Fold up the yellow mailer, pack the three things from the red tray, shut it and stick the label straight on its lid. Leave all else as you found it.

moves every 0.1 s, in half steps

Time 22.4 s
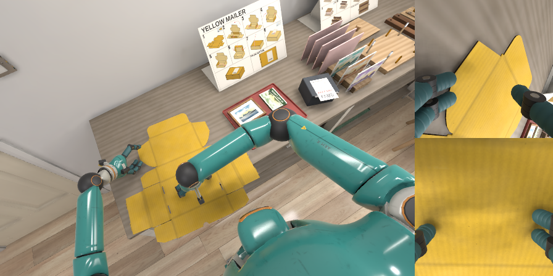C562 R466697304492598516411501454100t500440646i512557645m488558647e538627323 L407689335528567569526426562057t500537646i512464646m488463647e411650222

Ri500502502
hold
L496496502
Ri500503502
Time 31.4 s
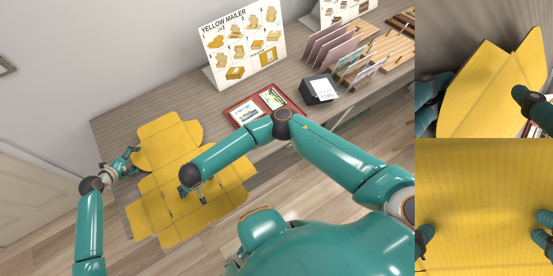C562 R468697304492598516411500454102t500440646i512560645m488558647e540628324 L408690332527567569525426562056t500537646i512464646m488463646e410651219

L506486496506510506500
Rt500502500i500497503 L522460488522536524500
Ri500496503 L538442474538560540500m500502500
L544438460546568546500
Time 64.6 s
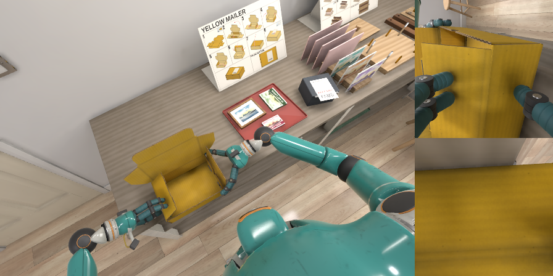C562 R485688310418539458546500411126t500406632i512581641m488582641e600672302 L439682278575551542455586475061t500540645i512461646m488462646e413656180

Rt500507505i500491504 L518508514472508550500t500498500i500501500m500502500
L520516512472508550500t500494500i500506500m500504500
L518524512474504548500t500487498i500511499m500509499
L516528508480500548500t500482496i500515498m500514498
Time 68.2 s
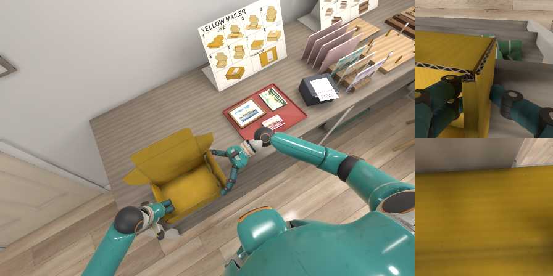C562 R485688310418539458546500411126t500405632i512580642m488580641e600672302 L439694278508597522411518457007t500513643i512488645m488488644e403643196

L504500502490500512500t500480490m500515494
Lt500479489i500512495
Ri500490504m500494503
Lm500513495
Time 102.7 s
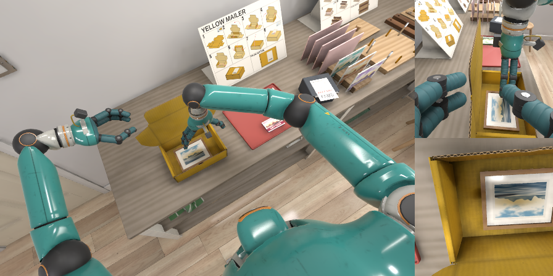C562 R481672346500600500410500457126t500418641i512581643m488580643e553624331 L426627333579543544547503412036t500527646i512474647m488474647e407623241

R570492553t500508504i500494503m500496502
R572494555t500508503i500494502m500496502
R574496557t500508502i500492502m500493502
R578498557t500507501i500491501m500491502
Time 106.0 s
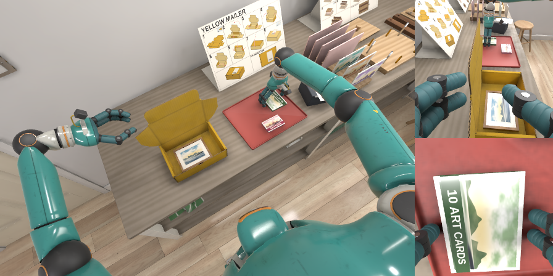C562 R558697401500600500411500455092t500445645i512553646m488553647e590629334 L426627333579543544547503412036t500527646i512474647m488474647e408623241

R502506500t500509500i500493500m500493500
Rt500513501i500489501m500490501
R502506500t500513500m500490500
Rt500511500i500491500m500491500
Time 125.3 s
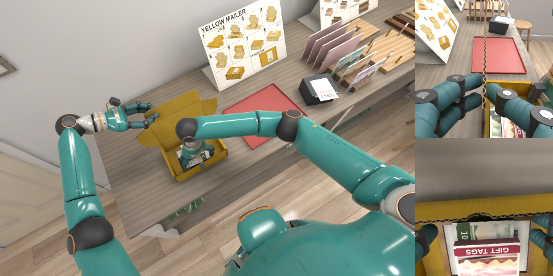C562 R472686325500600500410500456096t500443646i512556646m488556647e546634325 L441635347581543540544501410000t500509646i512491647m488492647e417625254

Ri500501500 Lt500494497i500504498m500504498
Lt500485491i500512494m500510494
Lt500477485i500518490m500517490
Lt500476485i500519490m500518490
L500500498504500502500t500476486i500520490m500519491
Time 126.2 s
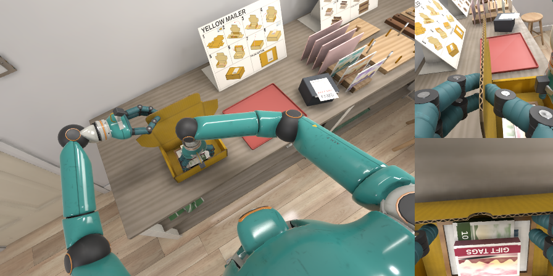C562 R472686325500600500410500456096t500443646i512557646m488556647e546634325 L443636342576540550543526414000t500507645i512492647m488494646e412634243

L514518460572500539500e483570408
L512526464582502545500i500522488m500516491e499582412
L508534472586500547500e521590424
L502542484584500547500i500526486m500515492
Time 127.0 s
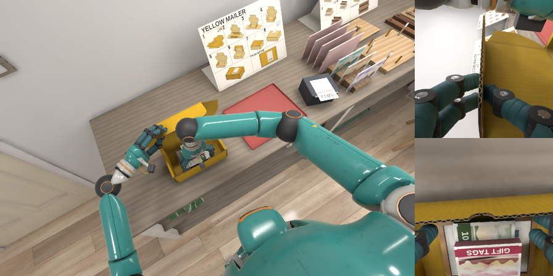C562 R472686325500600499410500456097t500443646i512558646m488556647e546634325 L447646335564499577499600502000t500506644i512491646m488492646e430671222

L492548508574498541500e580536535
Ri500498500 L490544512574498541500i500522488m500521489e572516553
L492536512562500532500e554500558
Ri500498500 L496530510544500522500e526492546
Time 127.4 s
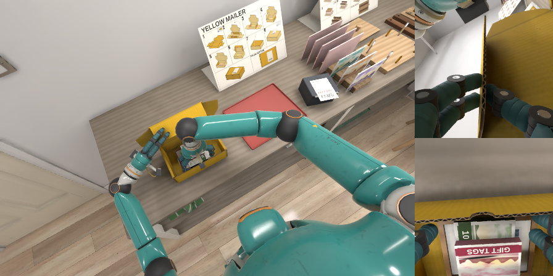C562 R472686325500600500410500456096t500443646i512557647m488556647e546634325 L446652337567476570475582552000t500506644i512492646m488491646e446676232

L496512502504500504500
L498494490458498480500
L500480484430498465500
L500474488422500459500
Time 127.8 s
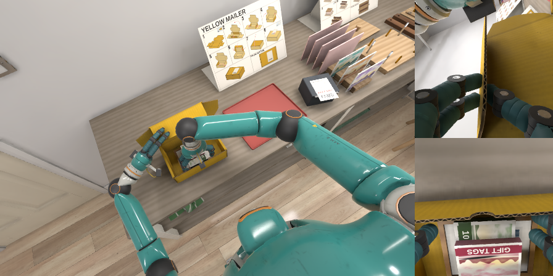C562 R472686325500600500410500456096t500443646i512556647m488556647e546634325 L447650336565484575482592536000t500506644i512492646m488491646e445677228

L498470496420502457500
L496468500418500457500
L494468502422498461500t500483490i500517492m500518492
Ri500500499 L496478502448498474500t500493497i500507498m500507498
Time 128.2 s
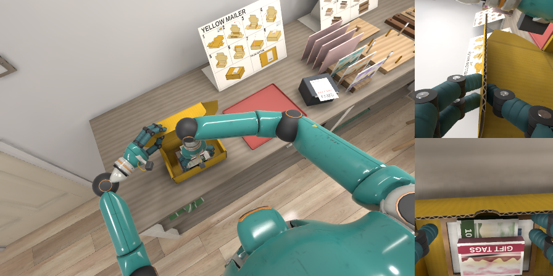C562 R472686325500600500410500456096t500443646i512556647m488556647e546634325 L447644335564510577510597479000t500506645i512493646m488492646e432670226

Ri500501500 L498492502478500490500t500501500i500499500m500499500
Ri500501500 Lt500501500i500498500m500497500
L500502500t500502500i500497500m500497500
Lt500503500i500496500m500496500
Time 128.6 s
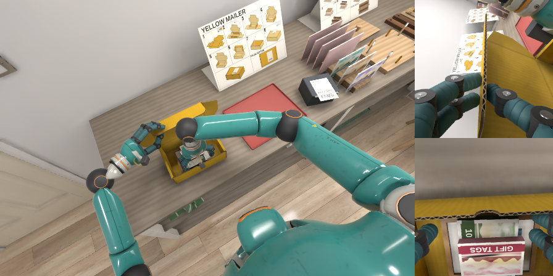C562 R472686325500600500410500456096t500443646i512557647m488556647e546634325 L446643335564515575514594469002t500508645i512490646m488489647e429668227

Lt500512500i500489500m500490500
hold
Li500493500m500494500
Lt500504500i500498500
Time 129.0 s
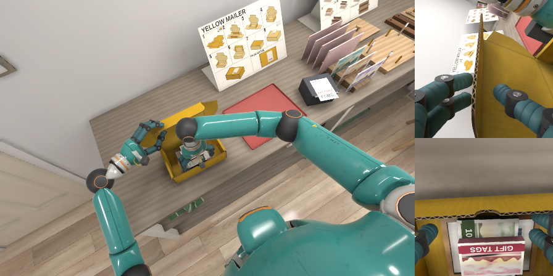C562 R472686325500600500410500456096t500443646i512557647m488556647e546634325 L446643335564515575514594469022t500519645i512480646m488480647e429668227

R500498502t500501500i500498500m500499500 L498500496t500504500i500498500m500498500
R502476512500502500500t500504500 L478488470496500496500
R508448526500504502500t500503500 L452476442490500494500t500504500i500497500m500497500
R528438534498510504500t500503500i500496500m500497500 L436478438480500490500i500497500
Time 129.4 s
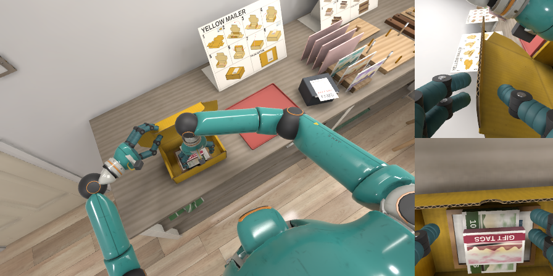C562 R472681328499600500410499457093t500446646i512555647m488555647e547631326 L441640329564516575516593466028t500523645i512478647m488478647e426667223

R554444536496518506500i500497500m500498500 L436488454470498486500t500503500i500497500m500497500
R570454539494522510500t500511500i500491500m500492500 L436500476454492480500
R576458541492522512500t500504500i500495500m500495500 L438506490440486476500t500502500i500498500m500497500
R582462549488532514500i500495500 L440514500430478471500m500498500
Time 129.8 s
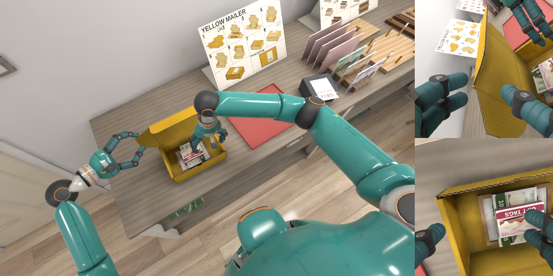C562 R486670335492600497405491471080t500452646i512548647m488549647e563629332 L427640323563531571530574440033t500526645i512476647m488475647e416658220

R584464561484546518500t500502500i500495500m500494500 L446518508426472471500t500501500i500498500
R583468571476560520500t500507500i500495500m500496500 L454520516428466473500m500499500
R581470575470570520500t500509500i500495500m500493500 L456522524428462475500t500501500i500498500m500499500
R567472573466576518500t500508500i500495500 L460526528430458477500i500499500
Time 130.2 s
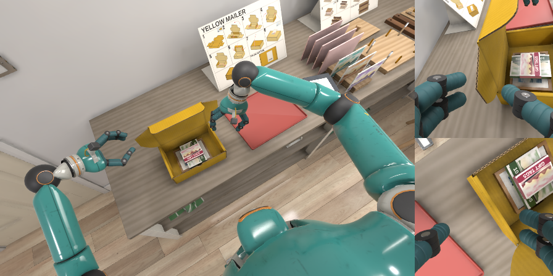C562 R501663347477597489403477508072t500455646i512544647m488545647e585632334 L418644325557553563554534423036t500527645i512474647m488474647e409644226

R549472568462578518500t500508500i500492500m500493500e564502494 L462526530434456481500
R522474560458576518500t500504500i500495500 L476518520458468490500
R498476552458572518500t500505500i500493500m500493500
R482476552458574520500t500505500i500495500 L500502500498498500500
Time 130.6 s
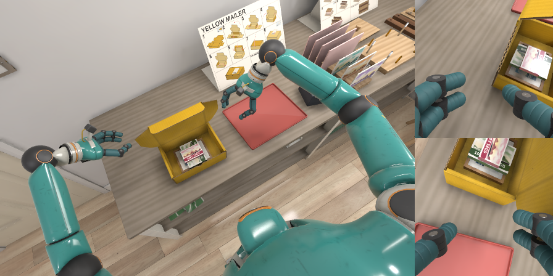C562 R509656362452586482432477570057t500464646i512537647m488538647e594633333 L411649330548570553575499434037t500528645i512473647m488473647e408636234

R476480556458576520500t500505500i500495500m500492500
R474482560456576520500t500505500i500495500
R474484560458572520500t500505500i500495500m500494500
R482492538472548514500i500495500m500495500
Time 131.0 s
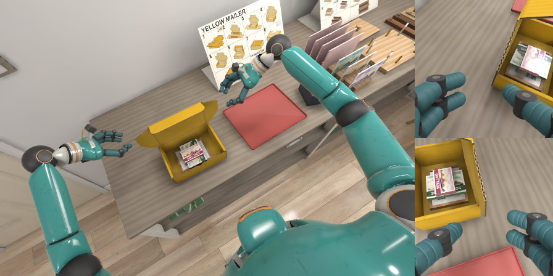C562 R503652374432572489483498599044t500470646i512531647m488531647e593636332 L411649330548570553575499434037t500528645i512473647m488473647e408636234

R492498514490520506500t500506499i500496499m500495499
Rt500510497i500492498m500491498
Rt500499500i500498500m500499500
R498502498t500501501i500498501m500498501 L502504500t500497500i500504500m500504500
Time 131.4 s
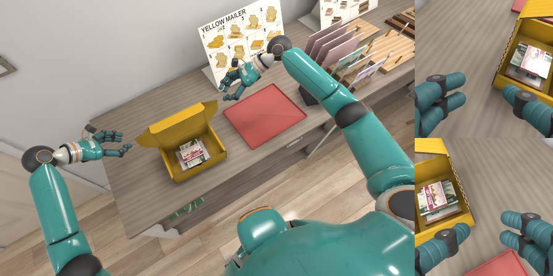C562 R502651376429570493492502600030t500477644i512525646m488524646e593637331 L411649330548570553575499434037t500528645i512473647m488473647e408636234

R482520490502492500500t500499501i500501501m500500501 L518524508500506500500t500496499i500504499m500504499
R464538478504482502500t500507499i500496500m500495499 L538548518502514502500t500498500i500502500m500503500
R452550472506478502500t500505500i500495500m500495500 L548562524504520502500t500496500i500505500m500505500
R454546474506480502500i500495500m500494500 L548558522506520502500
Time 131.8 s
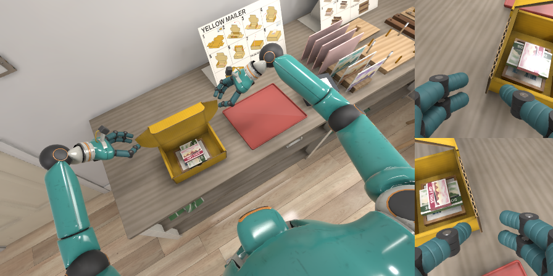C562 R496658372429570487482500598026t500479645i512523646m488521646e588640330 L418657333552570549569500427030t500524645i512477646m488477647e411640237

R470530482504486502500t500503501i500495500 L532538514t500496500i500505500m500505500
R490510492t500504500i500495500m500495500 L512514504t500496500i500505500m500505500
Rt500505500i500495500m500494500 L502500500500502500500t500496500i500505500m500505500
Rt500505500i500495500 Lt500496500i500505500m500505500
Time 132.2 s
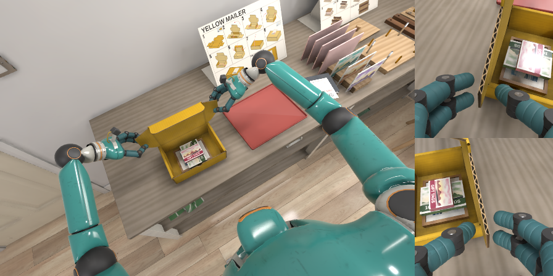C562 R492662370430569484475498597016t500483645i512517647m488516647e585642330 L422662334554569548564502424019t500519645i512483647m488483647e413643238

R500502502t500505500i500495500m500494500 Lt500496500i500505500m500505500
Rt500505500i500495500m500494500 Lt500496500i500505500m500505500
Rt500505500i500495500m500494500 Lt500496501i500505500m500505500
Rt500505500i500495500m500494500 Lt500496501i500505500m500505500
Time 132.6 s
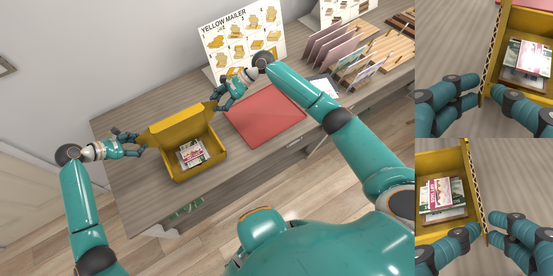C562 R492662370430569484476498597005t500489645i512512647m488510647e585642330 L422662334555569547564502423009t500515645i512488647m488489647e414642238

Rt500505500i500495500m500499499 Lt500496500i500505500m500506500
Rt500499500i500495500 Lt500494500i500505500m500500499
Rt500502499i500497500m500496499 Lt500494500i500505500
Rt500511495i500493497m500488496 Lt500499500i500501500m500502500
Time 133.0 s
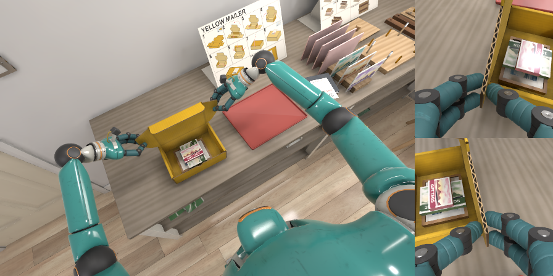C562 R492662370430569484475498597002t500490646i512508647m488510647e585642330 L422662334555569547564502423001t500510646i512493647m488491647e414642238

Rt500521489i500487493m500481492 Lt500492495i500507496m500512496
Rt500526484i500482490m500477488 Lt500483490i500515492m500520492
Lt500476485i500519489m500523488
R502500498500502500500t500525485 L500500498500498500500m500521489
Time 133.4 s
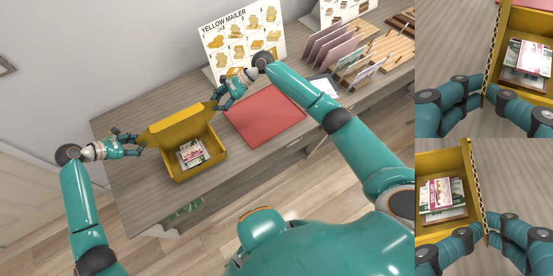C562 R492662370430569484475498597000t500493645i512506646m488508647e585642330 L422662334555569547564502423000t500509645i512495646m488493647e414642238

R504500490502512500500 L504500492502490500500
R508500478502522500500t500524486 L510500482502480502500
R510500470502532502500 L516500476502470500500
R508502468500540504500 L520500478502462500500
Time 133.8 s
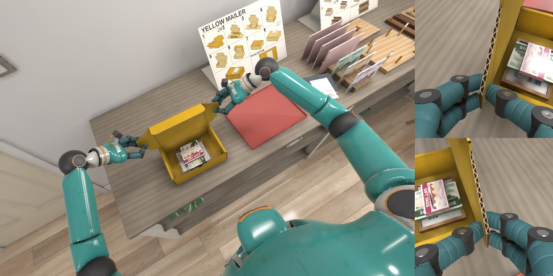C562 R493662367428569496490496599000t500493645i512506646m488508647e592646327 L424663331547569555574503433000t500508644i512495645m488493646e412648231

R502504466500548504500 L524500480504452500500
R496504464498558504500 L528502482504442498500
R490506460498566504500 L534502486504436496500
R484508460500572506500 L538504490504430496500e536552482
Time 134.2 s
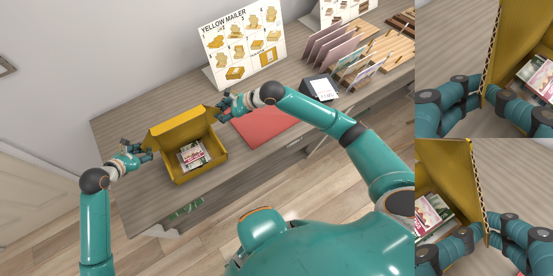C562 R493662360431567526531495595000t500493645i512506646m488508647e598652322 L428663327521568571594504467000t500508644i512495646m488493646e414656219

R478508464500576506500 L540504496506426496500e554558508
R474508468498576506500 L542506502506424496500e564554532
R470508474498572506500 L538504506506430496500
R470508480500564506500 L536504510504438498500
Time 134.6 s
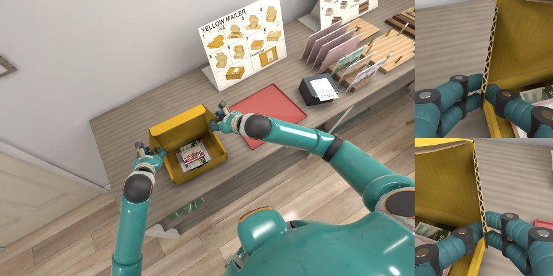C562 R490663354451564560576497565000t500493645i512506646m488508647e583663316 L435663327484564575598502520000t500508644i512495646m488493646e426667223

R472506484500552506500 L530504512504450498500
R474506488500540504500 L528502514504462498500
R474506490500530502500 L524502514502472498500
R476506492500520502500 L522502512502480500500
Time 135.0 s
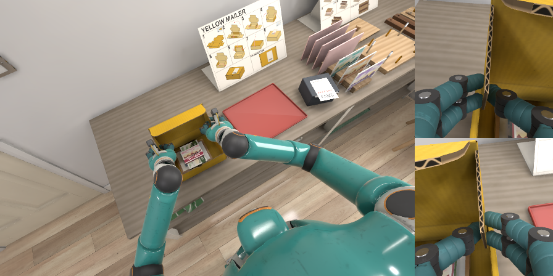C562 R485663352470561573592501538000t500493645i512507646m488507646e567665311 L440663328462562569587499549000t500508644i512494646m488494646e437671233

R484506496500510500500 L516502510
R492506498i500480490m500479490 L510502506500498500500
Lt500478487i500520490m500519491
hold
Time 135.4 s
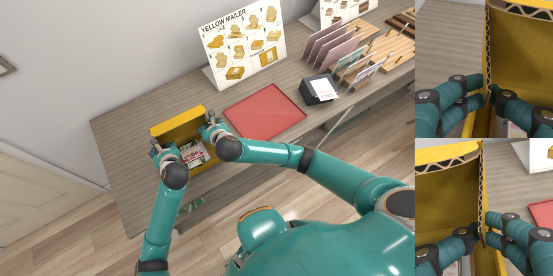C562 R484663351473561575594501533000t500493645i512507646m488506646e564665310 L441663329459562567585498553000t500508644i512494646m488494646e439671235

R496506498 L504504502500502502500
R500516490510500504500 L508512494510502506500
R506526480522500510500e530542460 L512522484522502512500e498528444
R510532476530498514500e540558442 L514528478528502516500
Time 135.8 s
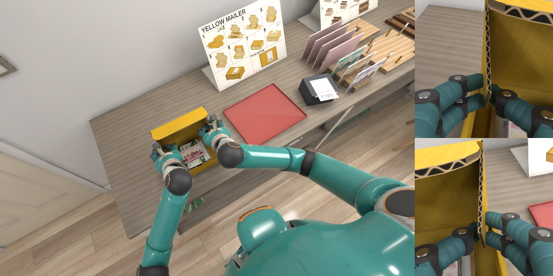C562 R484665349471553580594502533000t500493645i512507646m488506646e567669307 L442665327457554572585497553000t500508644i512494646m488495646e439674229

R508532478530498514500e544554438 L514530480530502518500
R508534484530500514500e544540448 L512532482530502518500
R508534486530500514500e542534452 L510532484530502516500
R508534490528500512500e540534448 L506532486528502514500
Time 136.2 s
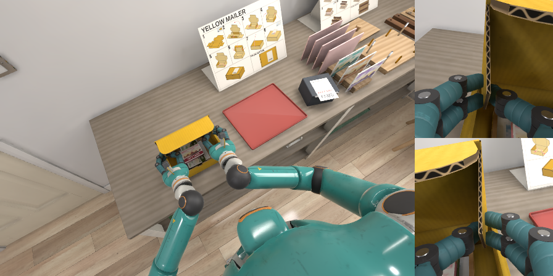C562 R487670345466530589594506534000t500493645i512507646m488506646e576679295 L444670323452531582585495552000t500508644i512494646m488495646e441680213

R508532492526500510500e534530444 L504530488524502514500e528522440
R510528496524500510500e530526444 L500530488522502514500e544524444
R512528498522500508500t500520489i500485492m500484492e526522448 L498530488520502512500e550524448
R508522500514500504500t500508496i500494497m500493497e516514468 L498522492512502508500e534516466
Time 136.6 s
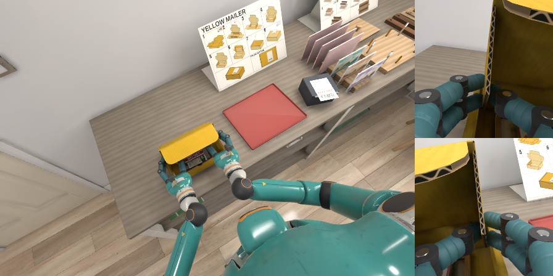C562 R489674343464511593593507535000t500493645i512506646m488507647e583685284 L444674320451511586586493550000t500508644i512495646m488494646e449685201

Rt500499500i500501500m500500499e506504488 L500512498
Rt500498500i500502500m500501499
R498502500500500500500t500497500i500503500m500502499
Rt500496500i500504500m500503500
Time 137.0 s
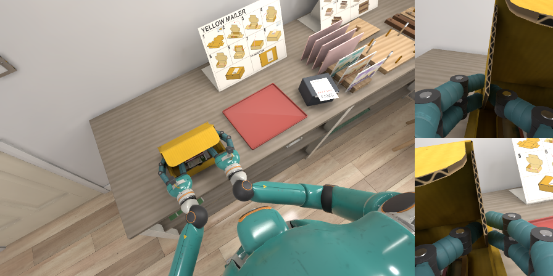C562 R489675343464509593593506535002t500490645i512509646m488510647e583685282 L444675320451509587586493550000t500508644i512495646m488494646e450686199

Rt500489500i500512500m500511500
Ri500512500m500511499
Ri500508500m500510499
Rm500503500
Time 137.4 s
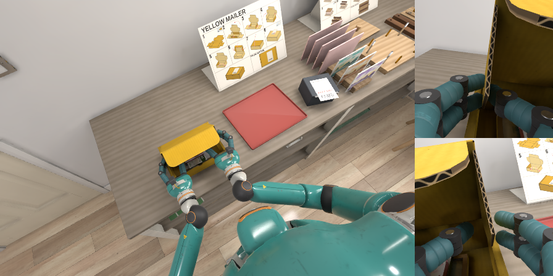C562 R489675343464509593593506536023t500480645i512520646m488521646e583685282 L444675320451509587586493550000t500508644i512495646m488494646e450686199

R502500496t500497500i500502500m500501500
R518492460e512516450
R537484424500498500500t500496500i500503500m500502500e531522424
R542480436500490494500
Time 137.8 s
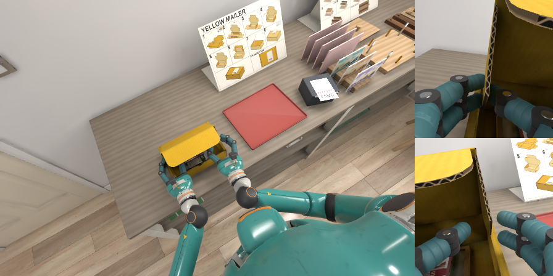C562 R493674335463509593593506536028t500477645i512522646m488522646e586688273 L444675320451509587586493550000t500508644i512495646m488494646e450686199

R536482476498478486500t500496500i500504500m500503500
R532488512498460474500m500503500e588476543
R532488526498446466500m500502500
R532486528500440464500t500497500i500503500m500503500
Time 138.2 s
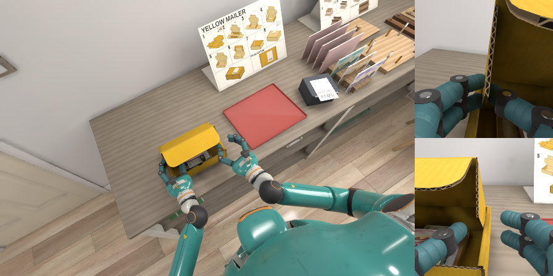C562 R500671334443519580580492559035t500474645i512525646m488525646e604683281 L444675320451509587586493550000t500508644i512495646m488494646e450686199

R528486528500438462500e615366651
R524490528500438460500
R522484532496448458500t500496500i500504500m500504500
R518476534488466456500
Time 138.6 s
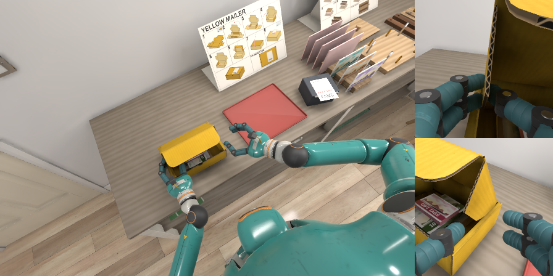C562 R505668340423539550543474586040t500471645i512528646m488528646e624651311 L444675320451509587586493550000t500508644i512495646m488494646e450686199

R508454542480488456500t500493500i500507500m500507500
R498428552472508458500
R492420550470516458500t500493500i500508500m500508500 Lm500520489
R488428538468514460500t500495500
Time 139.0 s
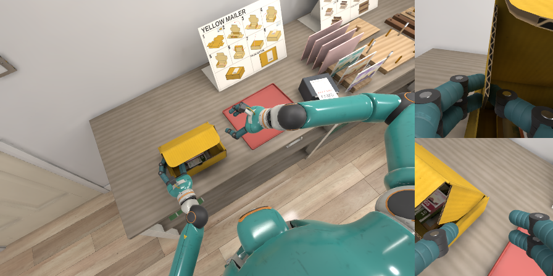C562 R506657349436565542536477590052t500465645i512534646m488534646e615623328 L444675320451509587586493550000t500508644i512495646m488494646e450686200

R470448514466492460500t500494500i500507500m500506500
R440468488464454460500i500504500m500504500
R416482463466426462500t500495500i500505500m500505500
R404490449474414464500
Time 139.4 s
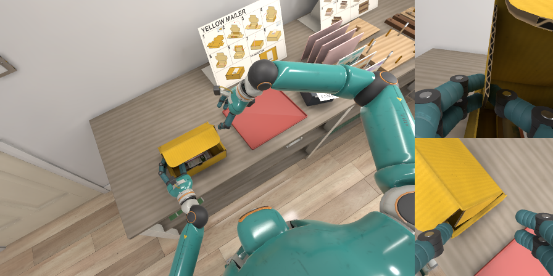C562 R495647348457590508507495600066t500458645i512541646m488541647e592613337 L444675320451509586586493550000t500508644i512495646m488494646e450686200

R410498449482418468500t500496500i500504500m500505500
R426508459486430472500t500497500m500503500
R452532478484454478500
R478562496480480486500
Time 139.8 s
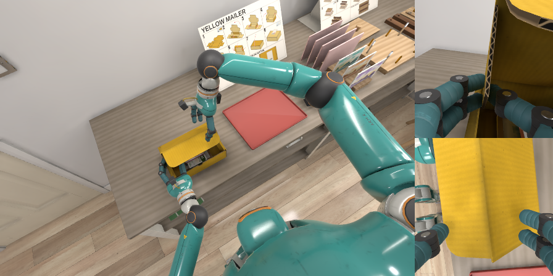C562 R480650339481596478458512590073t500454645i512544646m488545647e562610336 L444675320451509587586493550000t500508644i512495645m488494646e450686200

R492574510480498490500
R494560518484502494500
R492542522490502496500t500499500i500501500m500501500
R490532522494502498500
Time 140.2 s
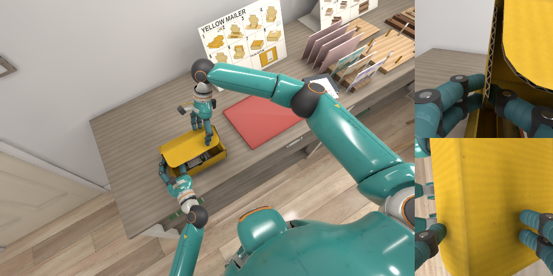C562 R478662341487593466458526587076t500452645i512545646m488545646e554616333 L444676320451509587586493550000t500508644i512495645m488494646e450686199

R492524518
R496514512t500503500
Rt500504500
Rt500505500
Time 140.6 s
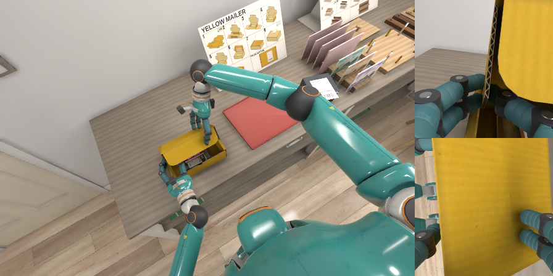C562 R477665343487593465458527587079t500450645i512545646m488546646e552617332 L444676320451509587586493550000t500508644i512495645m488494646e450686199

R500504502
Rt500506501 Lt500486493i500511495m500513494
Rt500506501 Lt500498499i500502499m500502499
Rt500506501 Lt500501500i500499500m500499500
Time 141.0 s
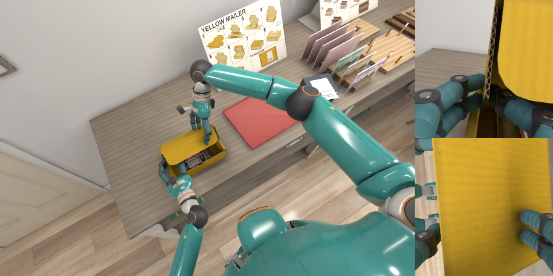C562 R477665343487593465458527587077t500452646i512545646m488546646e552617332 L444676320451509587586493550000t500509645i512495646m488494647e450686199

Rt500506500 Lt500502500i500498500m500498500
Lt500503500i500497500m500497500
Rm500499501 Lt500506500i500493500m500492500
Lt500510500i500486500m500487499
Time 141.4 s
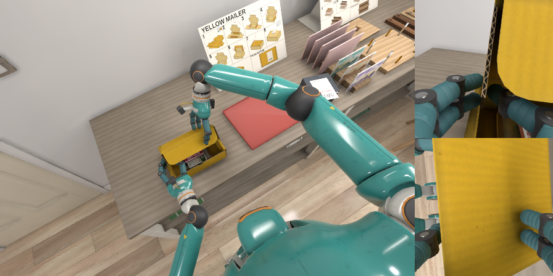C562 R477665343487593465458527587076t500453646i512545646m488546646e552617332 L444676320451509587586493550004t500512645i512492646m488490647e450686199

Lt500508500i500485500m500487499
Li500492501m500493500
Lm500499500
Rm500498500 L508498484t500502500m500500501e516506486
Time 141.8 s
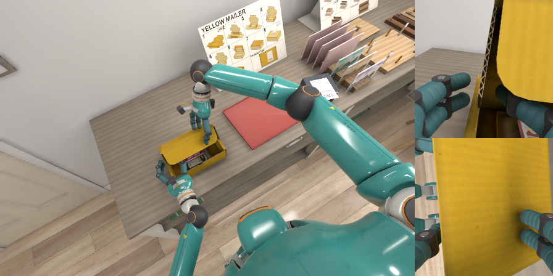C562 R477665343487593465458527587076t500453646i512545646m488547647e552617332 L444676320451509587586493550025t500521645i512478647m488478646e450686200

L528490446e544514448
L537482426498500500500t500502501i500499500m500499500
L524480442496504502500
L502482470492514504500
